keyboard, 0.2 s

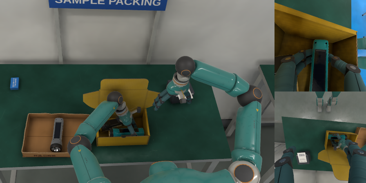R 273 1126 826, 0 100 1, -97 0 -23, 126, tips 0 -75 146, 12 74 147, -12 74 147. L 146 1436 867, 47 87 -17, 17 -28 -95, 35, tips 0 26 145, 12 -26 147, -12 -26 147. Base. Camera 2250, 9 79 61, 99 -11 0

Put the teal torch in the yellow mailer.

L> f1 thumb 0 18 6 index 0 -15 4 middle 0 -15 4
